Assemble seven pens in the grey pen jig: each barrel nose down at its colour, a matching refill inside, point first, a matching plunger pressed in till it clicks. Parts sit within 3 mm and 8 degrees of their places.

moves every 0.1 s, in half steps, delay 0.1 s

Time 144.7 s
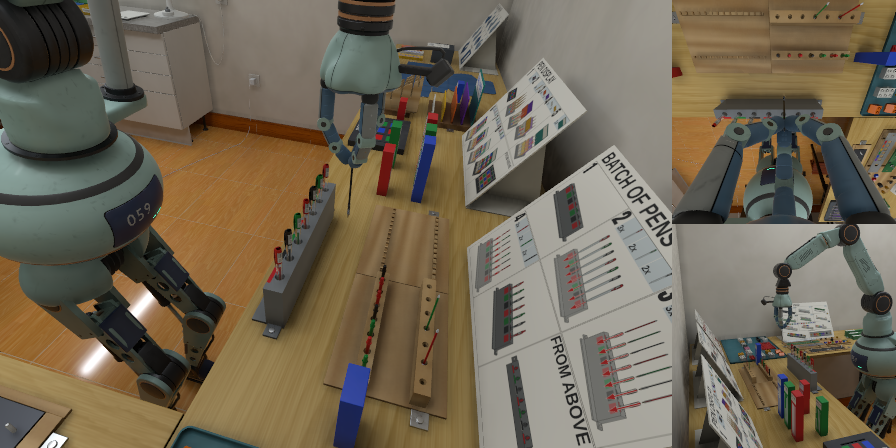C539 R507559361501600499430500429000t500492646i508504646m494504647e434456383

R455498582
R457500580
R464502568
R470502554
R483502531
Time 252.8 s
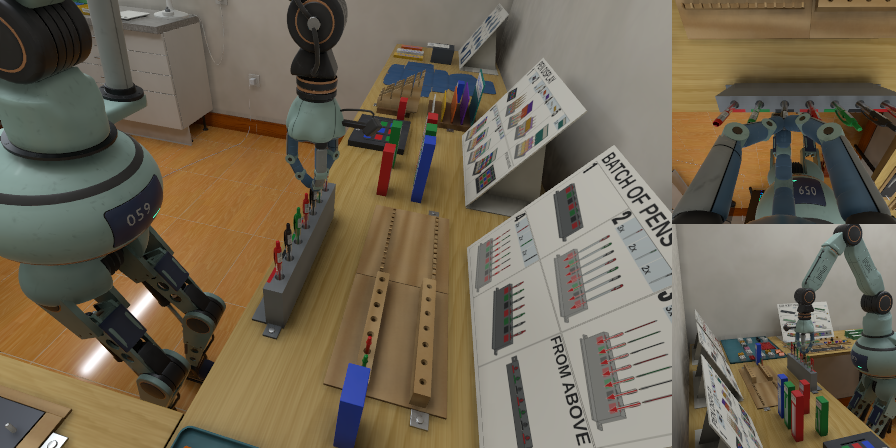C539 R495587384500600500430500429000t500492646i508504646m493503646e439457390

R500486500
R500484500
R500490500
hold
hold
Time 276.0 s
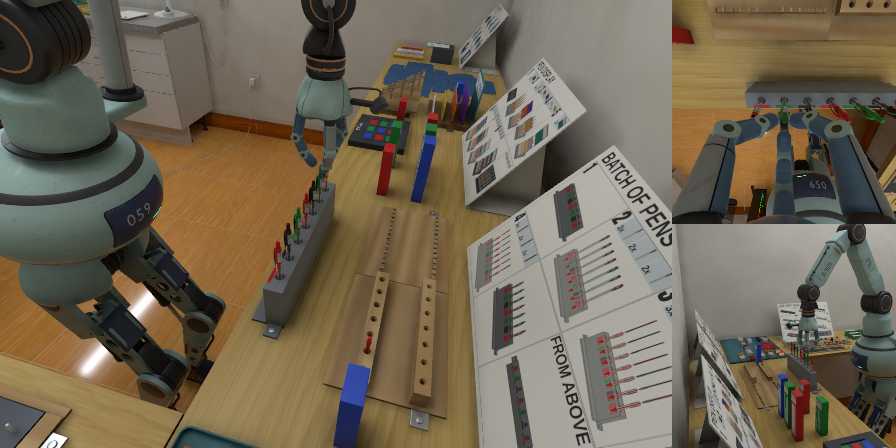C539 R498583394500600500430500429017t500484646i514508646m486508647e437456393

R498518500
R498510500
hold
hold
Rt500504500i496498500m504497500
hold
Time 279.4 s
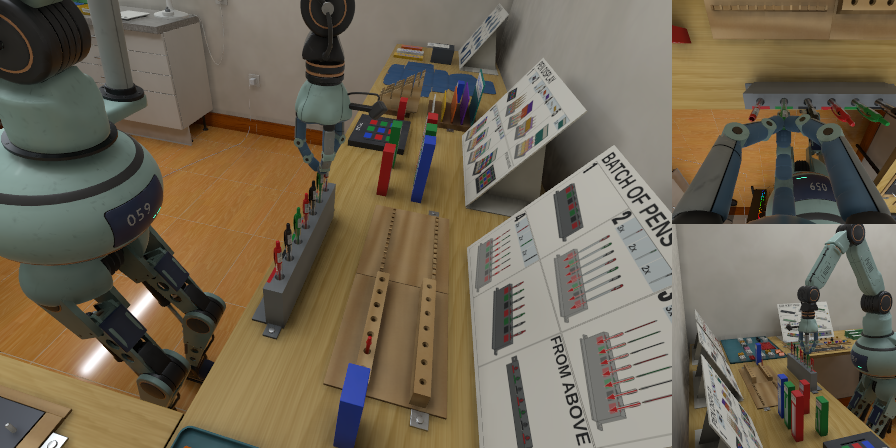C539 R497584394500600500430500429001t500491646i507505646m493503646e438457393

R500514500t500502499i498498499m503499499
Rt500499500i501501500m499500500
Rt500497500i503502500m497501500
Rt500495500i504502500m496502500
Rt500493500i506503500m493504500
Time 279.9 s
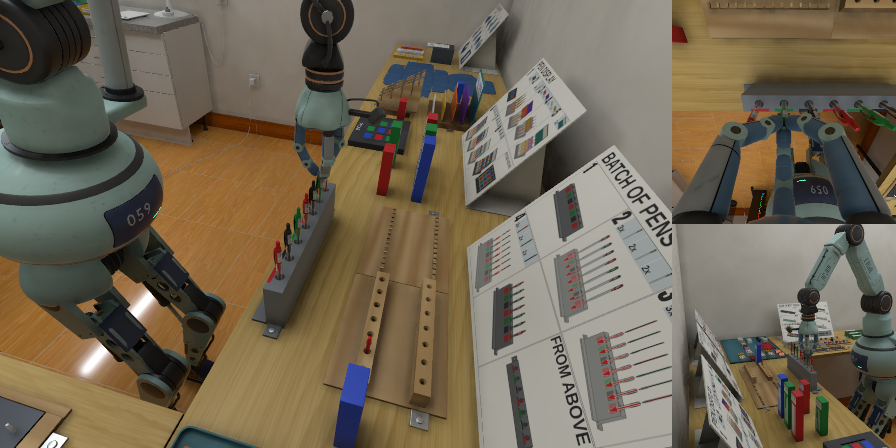C539 R497586394500600500430500429005t500489646i509506646m492504646e440458393

Rt500495500i504502500
Rm496503500
R500496500
R500472500501496496500
R501448496500492492500
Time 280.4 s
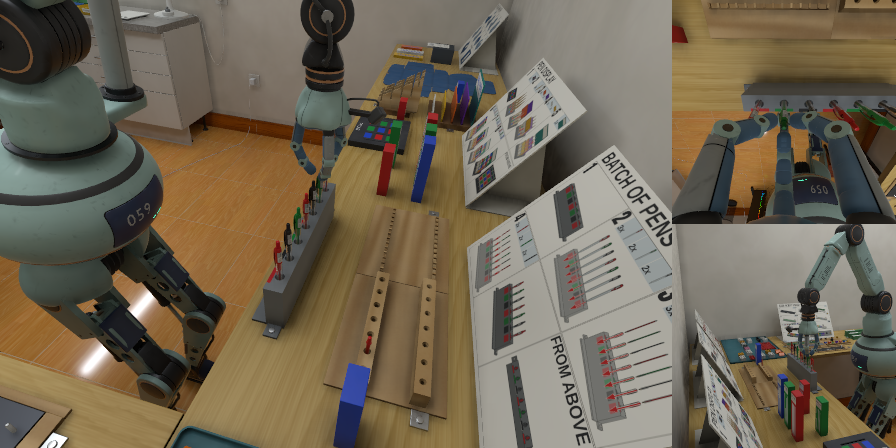C539 R497586394500600500430500428017t500483646i514508646m486508646e440458393

R505440476500494490500
R511448452498500492500
R523470423499504496500
R529494403498506500500
R531508394497508503500
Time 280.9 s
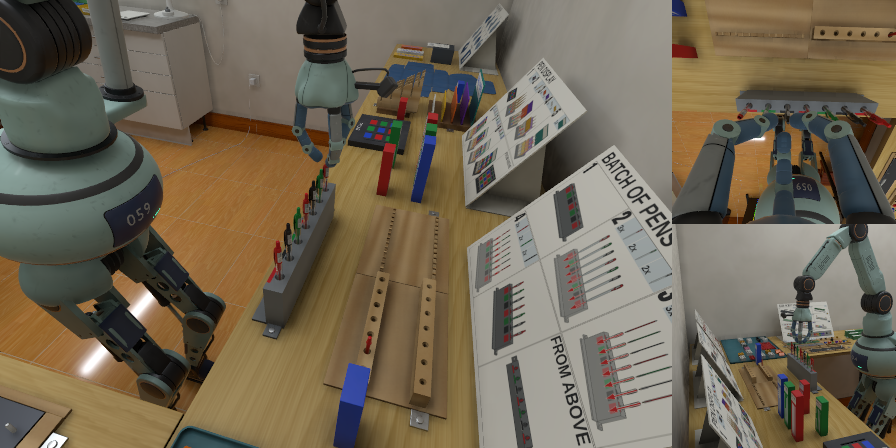C539 R501573381507600500432505427017t500483646i514508646m485509646e431453390

R529512397497506503500
R529518395499504502500
R529524397499504502500
R529532397499504502500
R528538401499502502500
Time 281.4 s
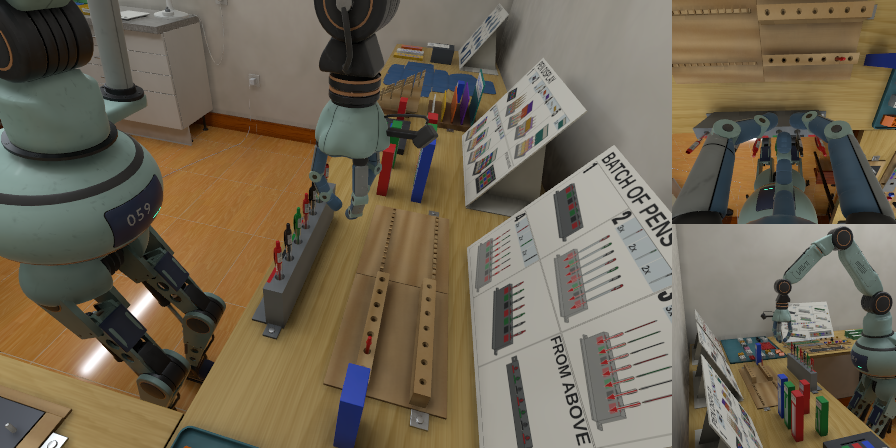C539 R509578353504600499428502431017t500483646i514508646m485509646e441461379

R529544403499500502500
R528550407499498502500
R525560414501496504500
R520564428501494504500
R513564452
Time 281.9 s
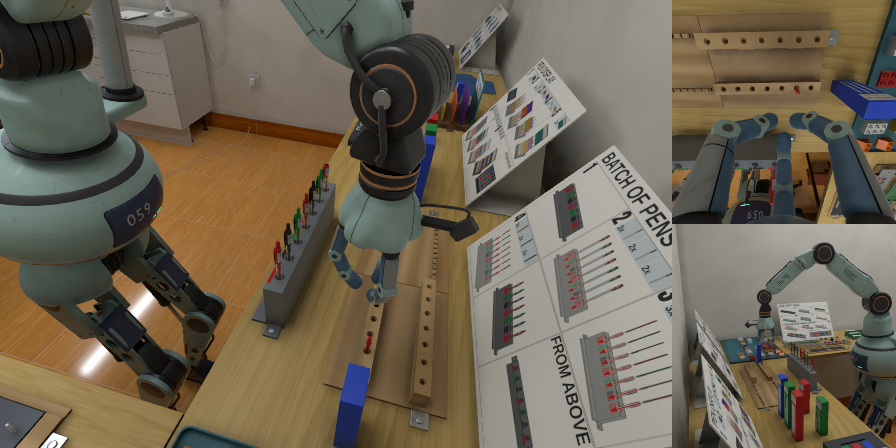C539 R516592328500600500429500430017t500483646i514508646m485509646e453476364

R509554477
R504532493500500498500
hold
hold
hold
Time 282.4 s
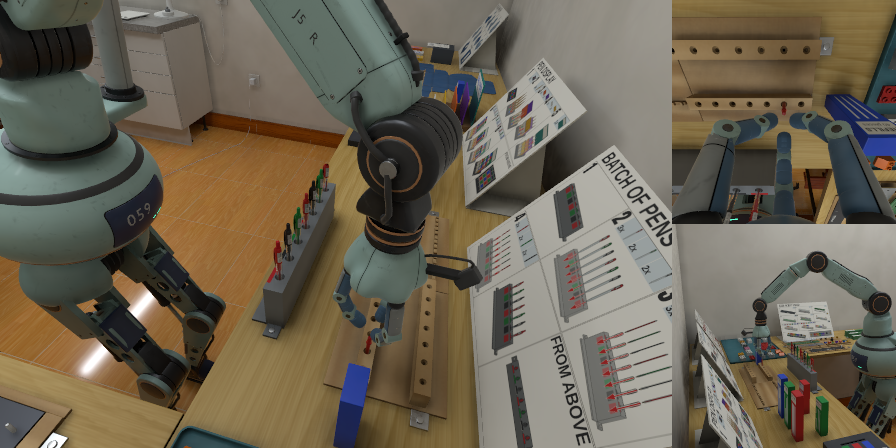C539 R518601323500600501430500429017t500483646i514508646m485509646e458486359

hold
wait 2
R500516500
R500530500
R500530500
R500528500
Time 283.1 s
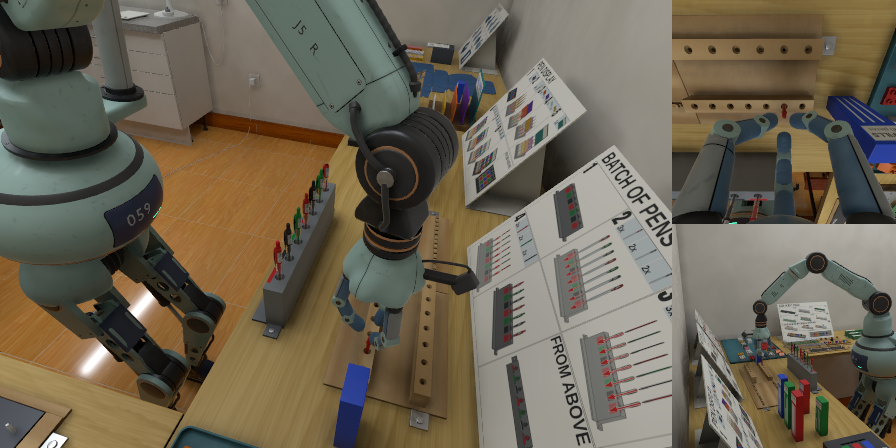C539 R518605323500600500430500429017t500483646i514508646m485509646e459488358

R500526500
R500524500
R500514500
hold
hold
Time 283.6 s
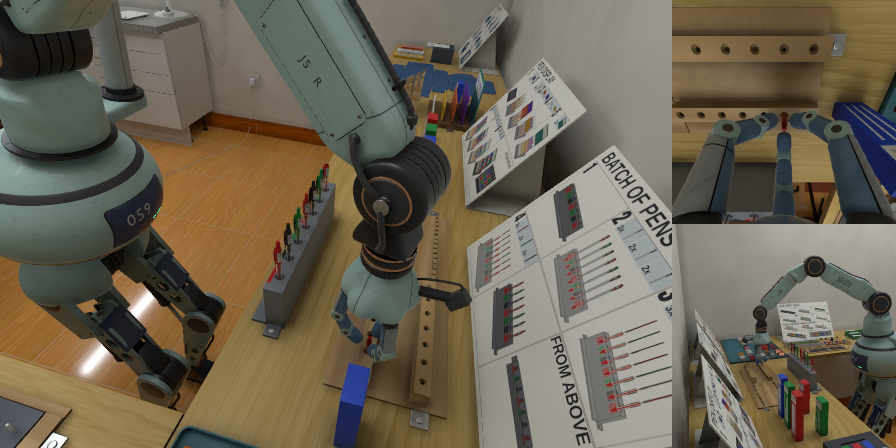C539 R518611323500600501430500429017t500483646i514508646m485509646e461491357

Rt500504500i496498500m504497500
hold
Ri496498500
Rt500504500i496497500m505498500
Rt500504500i496497500m504498500
Ri496497500m505498500
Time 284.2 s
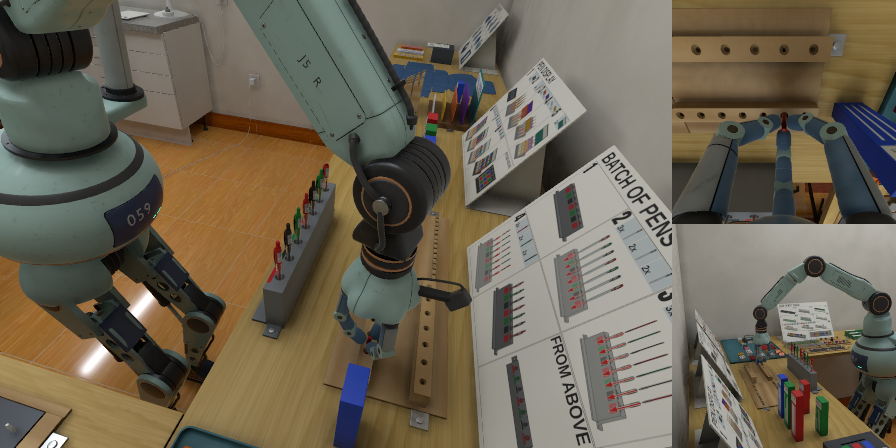C539 R518611323500600500430500429008t500488646i510506647m489506647e461491357

Rt500504501i495497500m505497500
Rt500502499i496498498m504498498
Rt500506496i491495494m509495494
Rt500510493i487493490m513492490
Ri487493491m513492491
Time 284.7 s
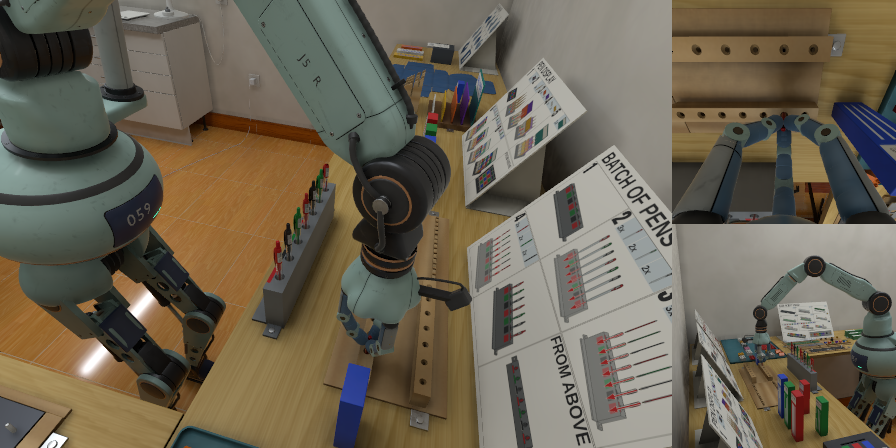C539 R518611323500600500430500429002t500490647i507504647m492504647e461491357

hold
hold
R500476502
R497452507
R493442530
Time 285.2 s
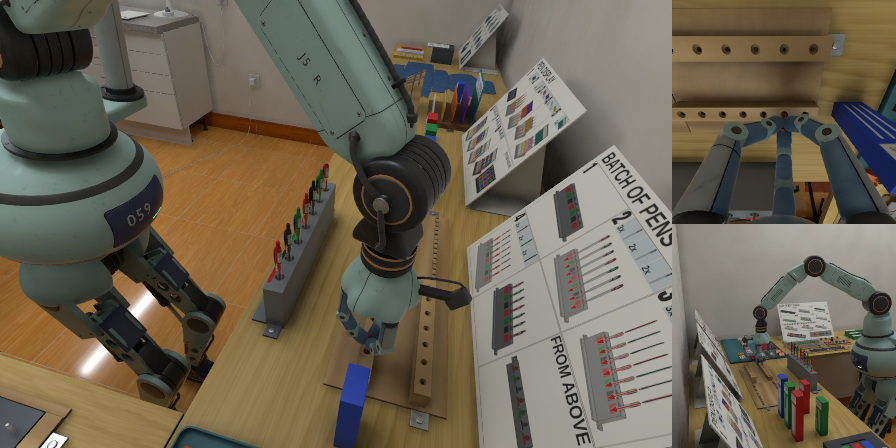C539 R518609323500600500430500429000t500491646i507503646m493504646e460490358

R487438558
R483438576
R481440585
R481442587
R482440588
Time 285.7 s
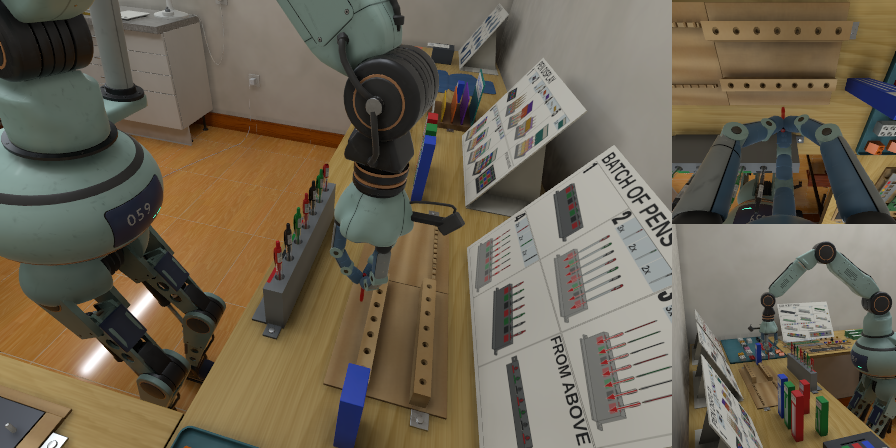C539 R514592338500600500430500429000t500491646i506503646m493504646e453474368

R480442589
R480446589
R478454591
R479464593
R482474590
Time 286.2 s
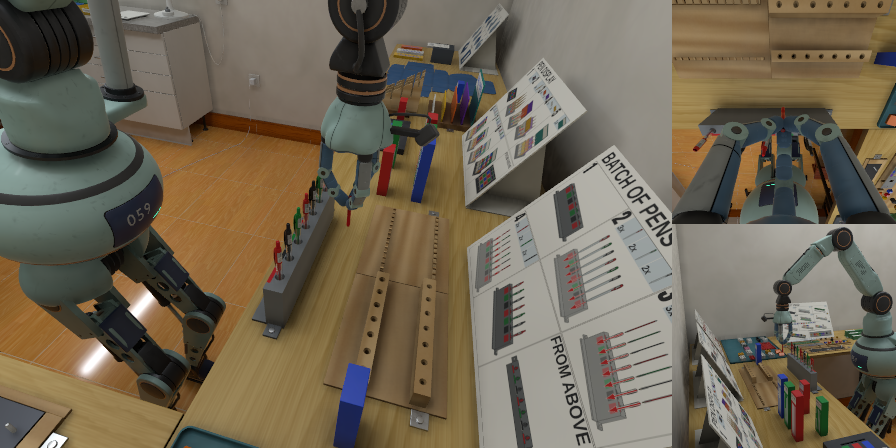C539 R508577363500600500430500429000t500491646i507503646m493504646e442461382

R483480586
R481488587
R481494587
R482498588
R481502585
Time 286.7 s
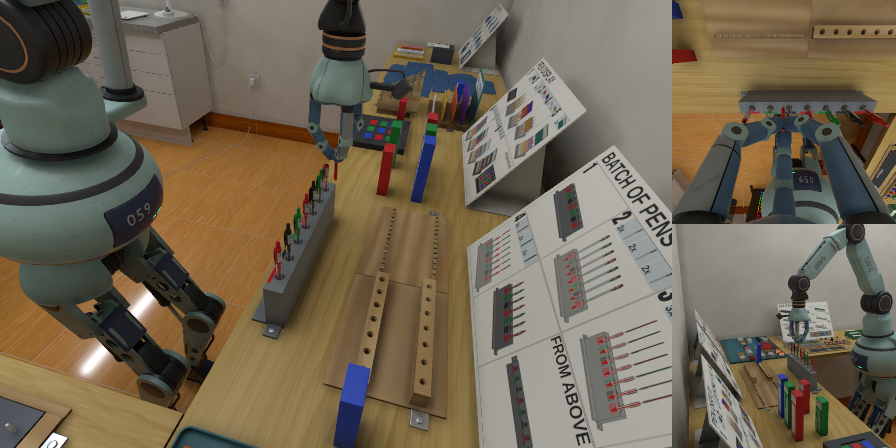C539 R503572387500600500430500429000t500491646i507503646m493504646e435455391

R482502574
R487502558m512491491
R493502532
hold
R500500500
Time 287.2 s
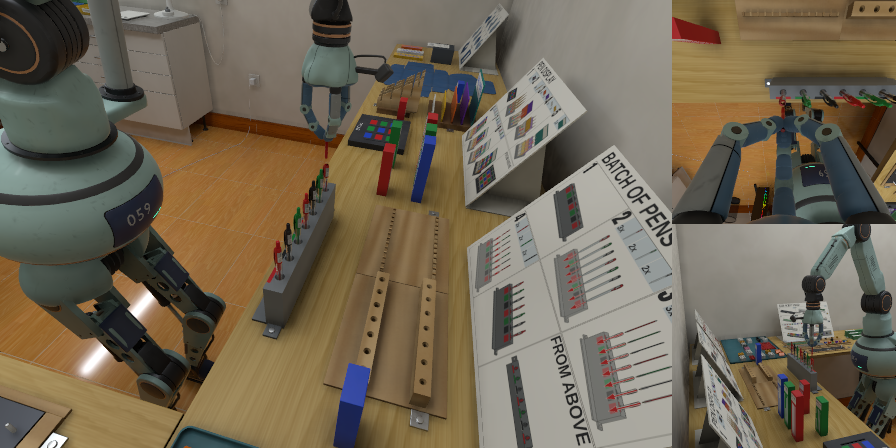C539 R499573405500600500430500429000t500491646i506503646m493504646e433454397

hold
hold
hold
hold
R503508497
R507514496
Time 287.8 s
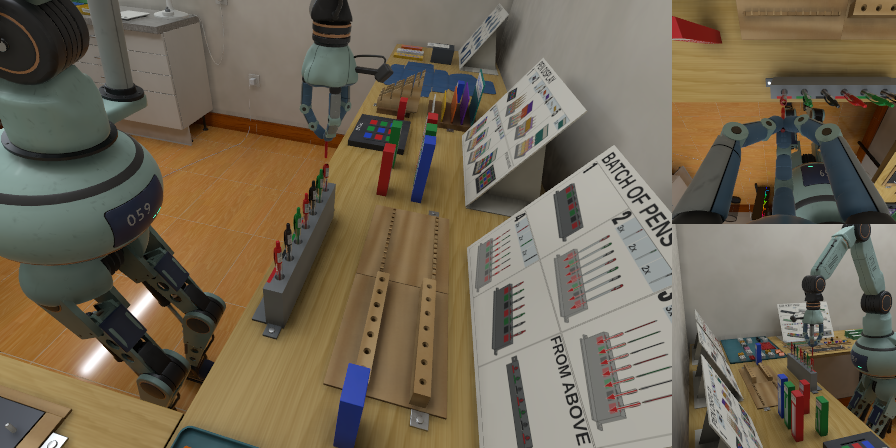C539 R499573405500600500430500429000t500491646i506503646m493504646e433454397

R505514497
R500512498
R496512501
R498510500
R500506500
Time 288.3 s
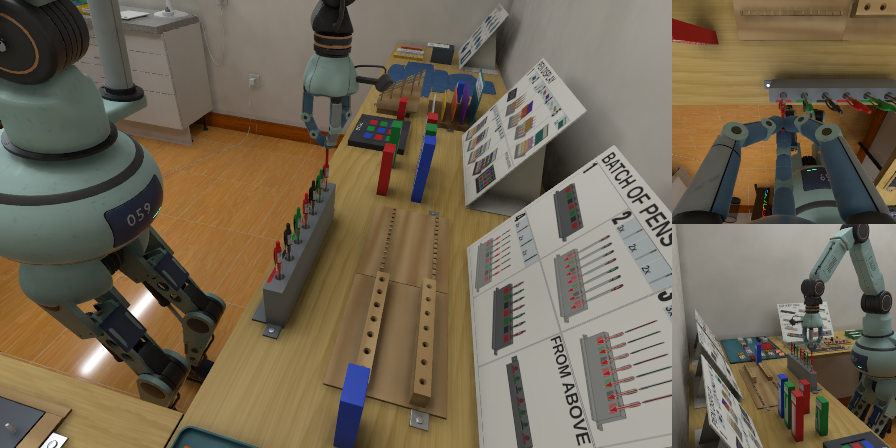C539 R500577404500600500430500429000t500491646i506503646m493504646e435455397

hold
hold
R500508502
R502518501
R502520501
R502518501t500507496i491495495m509493494
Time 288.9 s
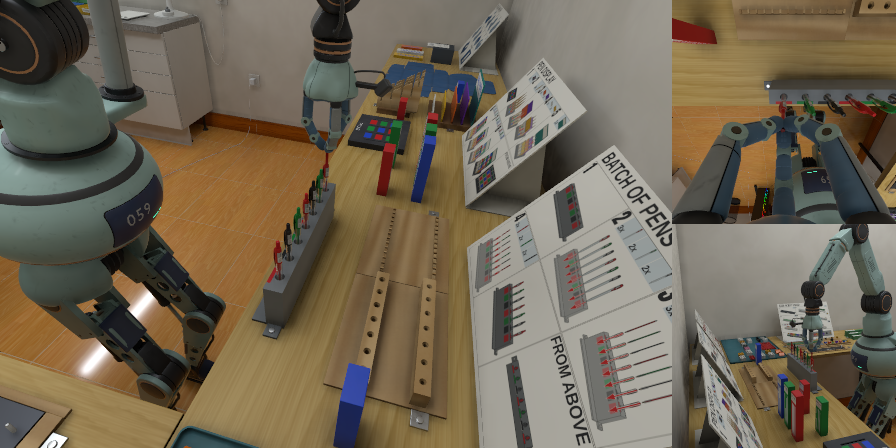C539 R500579404500600500430500429000t500491646i506503646m493504646e437456397

Rt500502499i497498499m503498499
R500504500t500499500i501501500m499501500
Rt500497500i503502500m497502500
Rt500495499i504503499m496502499
Rt500494500i507504500m494503500
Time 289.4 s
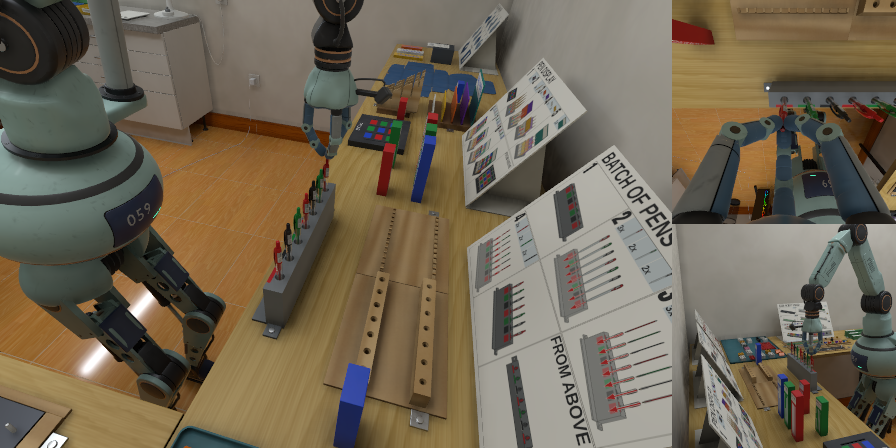C539 R500582404500600500430500429004t500489646i508504646m491505646e439457397

Rt500496500
Rt500498501i504502501
hold
hold
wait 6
R500508500
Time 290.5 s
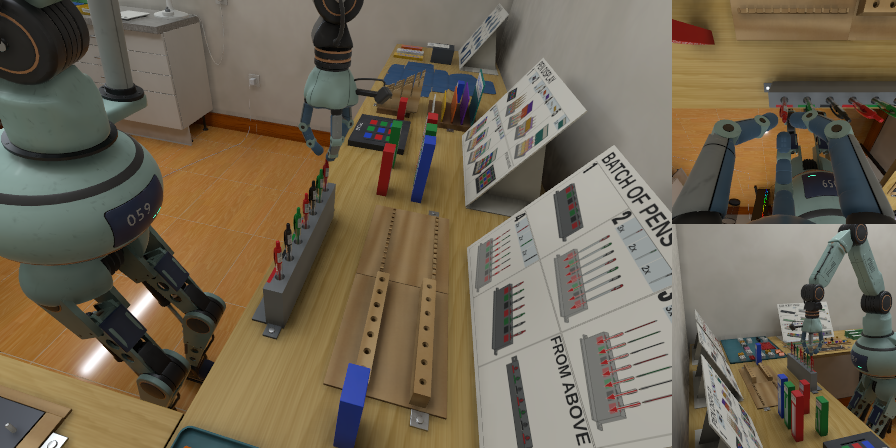C539 R500581404500600500430500429017t500483646i515508647m486508647e439457397

R498518500
R498520500
R500518500
R500512500
hold
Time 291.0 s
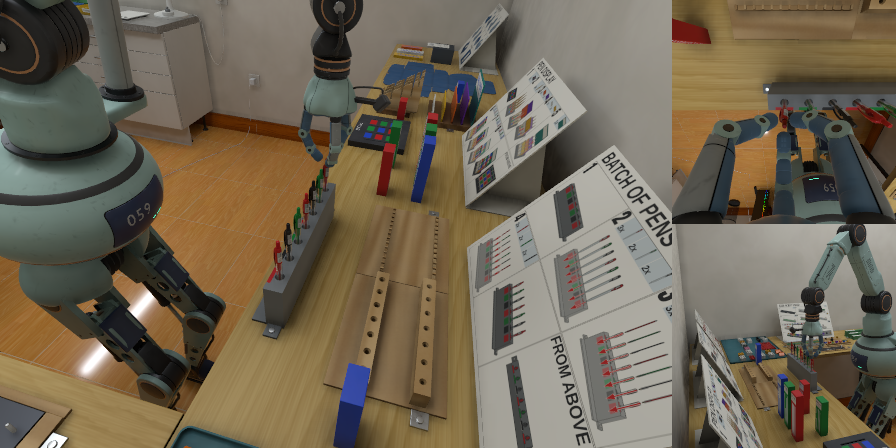C539 R500585405500600500430500429017t500483646i515508647m486508647e441459397

hold
Rt500505500i495498500m504498500
hold
Ri495498500m504498500
Rt500505500i495497500m505498500
